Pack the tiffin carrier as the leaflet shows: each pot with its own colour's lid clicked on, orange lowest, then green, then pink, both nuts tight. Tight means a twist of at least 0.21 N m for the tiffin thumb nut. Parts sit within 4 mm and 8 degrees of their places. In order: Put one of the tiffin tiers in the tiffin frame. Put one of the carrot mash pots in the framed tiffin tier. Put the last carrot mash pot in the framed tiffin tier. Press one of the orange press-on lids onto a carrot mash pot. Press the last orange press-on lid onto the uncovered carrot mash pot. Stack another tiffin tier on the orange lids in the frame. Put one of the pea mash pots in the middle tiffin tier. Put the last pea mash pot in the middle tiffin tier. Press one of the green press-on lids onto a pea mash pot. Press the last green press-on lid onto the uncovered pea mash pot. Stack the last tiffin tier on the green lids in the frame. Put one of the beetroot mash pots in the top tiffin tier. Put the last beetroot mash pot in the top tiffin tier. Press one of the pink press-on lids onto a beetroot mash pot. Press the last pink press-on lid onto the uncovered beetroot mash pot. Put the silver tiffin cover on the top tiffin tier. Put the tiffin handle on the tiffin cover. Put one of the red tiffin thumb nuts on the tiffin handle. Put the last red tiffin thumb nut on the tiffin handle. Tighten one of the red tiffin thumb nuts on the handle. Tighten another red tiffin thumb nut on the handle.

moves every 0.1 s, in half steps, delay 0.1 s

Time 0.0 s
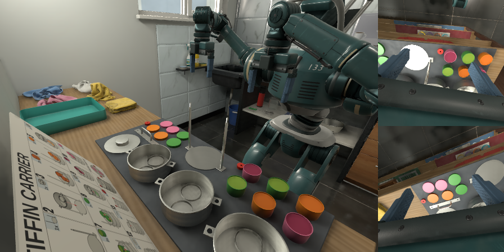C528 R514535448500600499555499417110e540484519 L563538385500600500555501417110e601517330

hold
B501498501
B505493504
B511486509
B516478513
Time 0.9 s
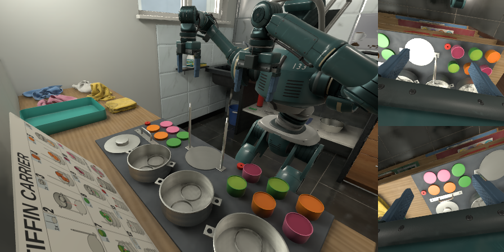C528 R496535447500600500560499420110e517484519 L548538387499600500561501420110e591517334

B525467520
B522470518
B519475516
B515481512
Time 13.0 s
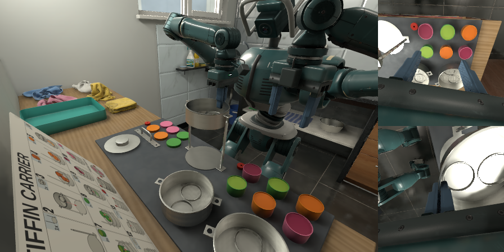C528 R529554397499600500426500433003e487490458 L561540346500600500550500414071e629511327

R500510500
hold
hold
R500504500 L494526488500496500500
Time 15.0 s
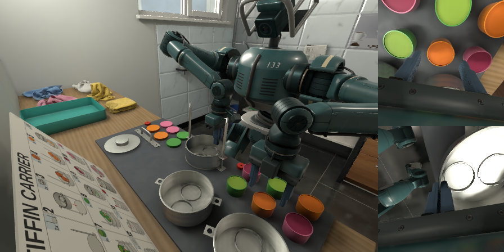C528 R529591397500600500426499433003e484505448 L551584329499600500567501425071e627528324

R500502502500500500514 L498522500
R500500500500500500513 L498544500e494506500
Re502494500 L500548500502500498500e494510498
R498494500 L500536498502500500478
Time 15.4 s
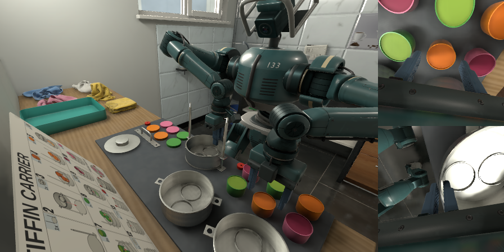C528 R529592397500600500426500433016e484506448 L551591329499600500567500425071e626529324

R500470500 L500522500500500500500
R500448504500498500540 L500512500
R493442526500486500540
R488456553500472500540
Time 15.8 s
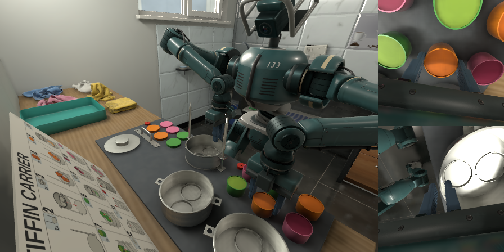C528 R529584397500600499427499432022e483501452 L551594329500600500567500425056e625530324

R481482577500466500540
R474502591500464500540 L500498502500500500490
R463512586500464500533e468510587 L500472504
R449512574502462500500e472514591 L498442510
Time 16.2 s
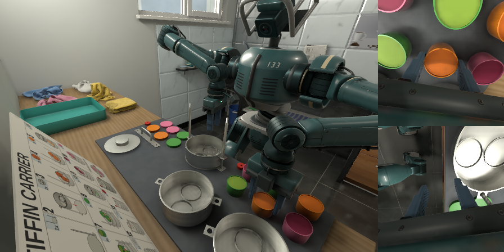C528 R525581414500600499446499416058e477501469 L551594329500600500567500425056e626530324

R434510553502462500500e476522589 L497424534
R419510533500464500500e479528585 L496426560
R404510514500464502500 L496448586
R396508500500464502500 L494472600
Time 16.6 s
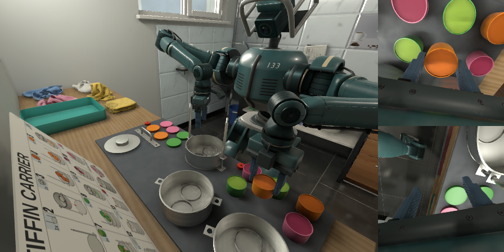C528 R510583424501600499471499404077e472506488 L551579338499600500567500425056e624525324

R394508492502464502500 L494488608
R392508492502466502500 L494492610e448482504
R392508492500466502500 L494492610e440482506
R398506494500466500500 L492492608e434482509
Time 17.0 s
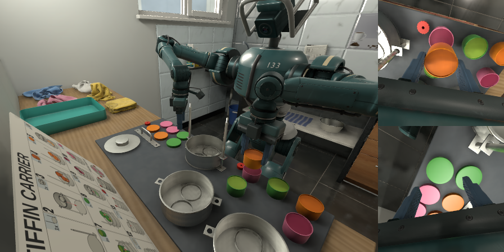C528 R487585423500600500496500400077e471512495 L550576361500600500567500425056e614521325

R412506494500470500500 L484492609e419482515
R434504495500478502500 L474492603e407482524
R462502496500488502500 L447488586e399478534
L423486565e402484540
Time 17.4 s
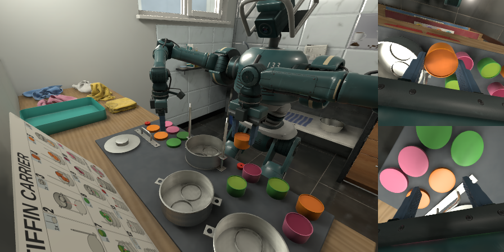C528 R471586422501600500515500401077e470514495 L546575383500600500566500425056e594517330

L403486538
L401492516
L426514503
R500500500 L458534498
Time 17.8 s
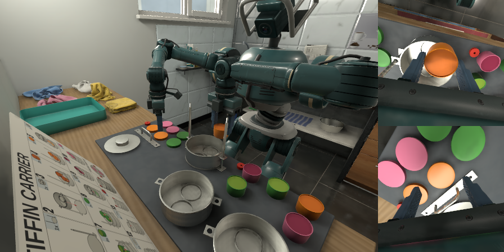C528 R470586422500600500516500401077e470514495 L526572391501600501567500425056e579517338

L482530497
hold
hold
hold
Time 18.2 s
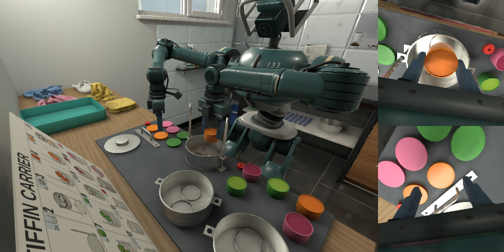C528 R470586422500600500516500401077e470514495 L523577391500600501567501425056e577519338

hold
L500522498
L500544498
L500558500
L500556500
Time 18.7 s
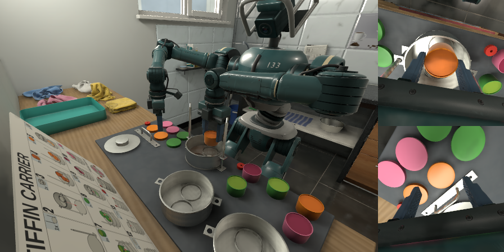C528 R470586422500600500516500401077e470514495 L523583390500600501567500425056e577523338

L502546500
L500530500
L500514500
hold
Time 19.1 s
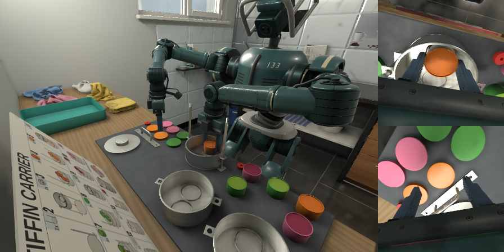C528 R470586422500600500516500401077e470514495 L523592390500600501567500425056e576527338

hold
L500502500500500500514
L500500500500500500510
hold
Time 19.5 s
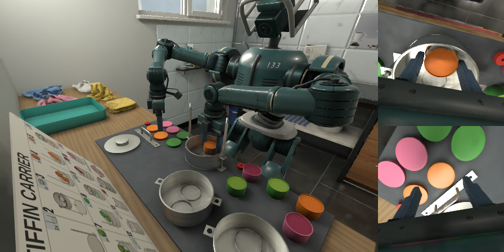C528 R470586422500600500516500401077e470514495 L523592390500600501567501425066e576527338

L500494500
L500470500
L504446500500500500505
L530442499
